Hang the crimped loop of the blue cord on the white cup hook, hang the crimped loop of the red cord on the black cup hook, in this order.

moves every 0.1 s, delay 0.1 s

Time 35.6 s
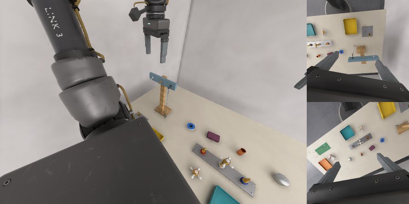C543 R586531283500600500451500587110e562474221 L501539362500600500451500587110e444473331

hold
B496500500
B485500500
B470500500
B456500500
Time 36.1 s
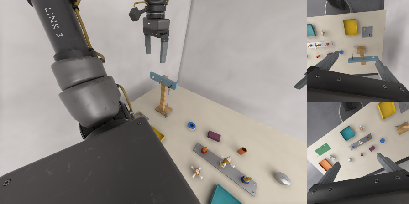C543 R586531282499600500451500587110e562474221 L501539362499600500451500587110e444472331

B446500499
B440500499
B439500499
B443500500
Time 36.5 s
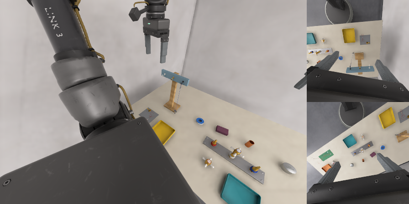C543 R586531283500600500451500587110e565474223 L502539362500600500451500587110e448473333

B452500500
B464500500
B479500500
hold
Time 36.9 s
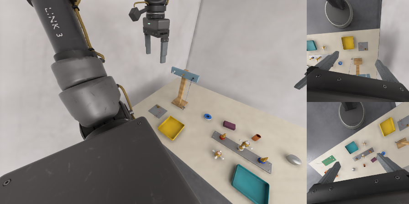C543 R586530283500600500451500587110e564474222 L502538362500600500451500587110e447473332

hold
hold
hold
hold
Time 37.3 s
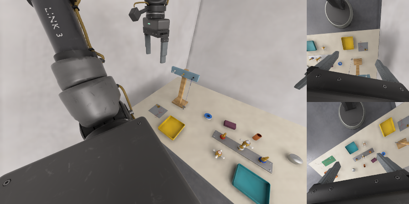C543 R586531282500600500451500587110e561474221 L501539362500600500451500587110e443473331

hold
hold
hold
hold
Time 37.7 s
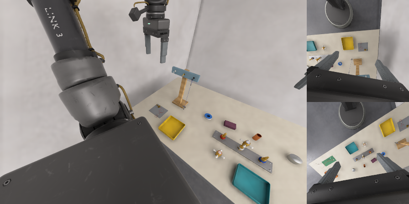C543 R586531283500600500451500587110e562474221 L502539362500600500451500587110e445473331

hold
hold
L501501500500503500500
L504503501500507500492
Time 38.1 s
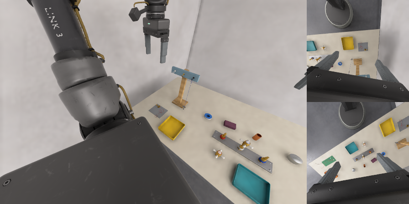C543 R586531283500600500451500587110e562474221 L501539362500600500451500587110e445473331

L508506503501513499500
L512509504502520499483
L516513505503527498500
L519515506503532498492
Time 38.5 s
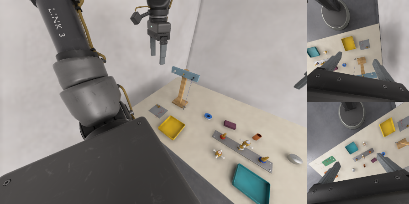C543 R586531283500600500451500587110e562474221 L505541363501600502470499595093e445473333

L521517507504536498500e505511521
L522517507506537498491e505512522
L522518508507537497500e504512520
L522517508508537497493e505514520
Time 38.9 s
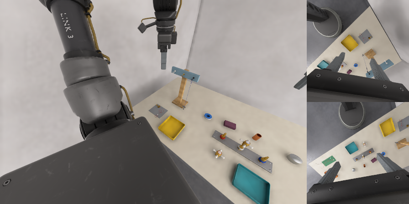C543 R586531283500600500451500587110e562474221 L513548366505600506517493598076e448477339

L522517507509537498500e506513519
L523516507510537499493e507511516
L523516508511537499500e507511516
L522516508512536499494e506514518
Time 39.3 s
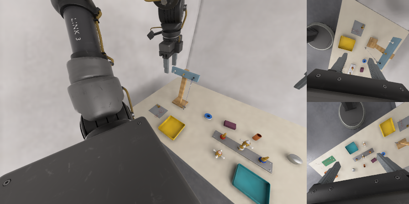C543 R586531283500600500451500587110e562474221 L522555369512598514562482576062e451481346

L522517508513536500500e507512516
L522517508514535500495
L522516508515535501500
L522515508517534501495
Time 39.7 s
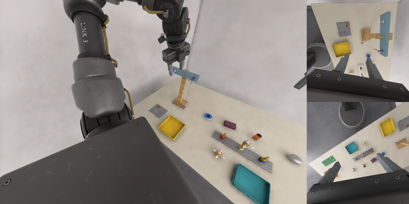C543 R586531283500600500451500587110e562474221 L531562372521595523589472535051e454485352

L522514508519533501500
L522514508521532501495
L522514508522530501500
L522514508523529501497
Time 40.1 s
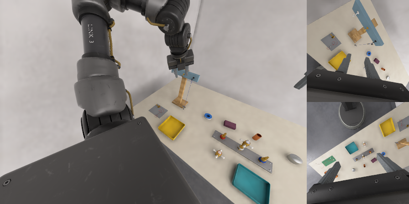C543 R586531283500600500451500587110e562474221 L539567376532588535595472485041e458487355

L521513508525528502500
L520512508526526503500
L517510507524522503500
L514508506520517502497
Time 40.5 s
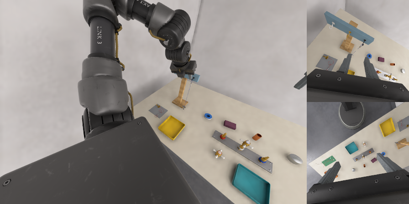C543 R586531283500600500451500587110e562474221 L547572379544576548582487445038e464489358

L510506504514511501500
L506504502509507501500
L503502501505503501500
L501500500
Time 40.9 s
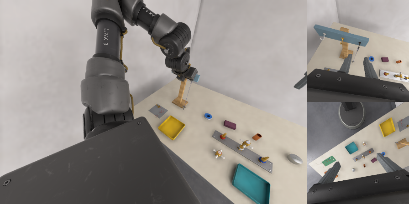C543 R586531283500600500451500587110e562474221 L551575380550568554573499432035e468492361

hold
hold
hold
L501503501501500499500
L502507502502500498497
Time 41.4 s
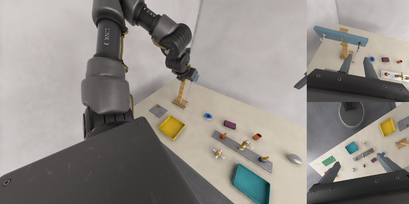C543 R586531283500600500451500587110e562474221 L551575380550567555573500432035e469492361

L505514505504500496500
L507520508506500494496
L510527511508500492500
L512530512509500492497
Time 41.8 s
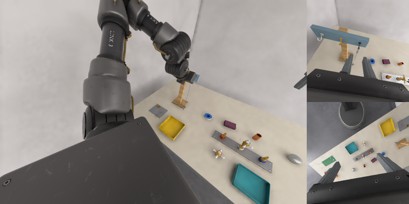C543 R586531283500600500451500587110e562474222 L553579382553562558573500432028e473495364

L512527513507500493500
L512522513505500495497
L511516512
L510512511
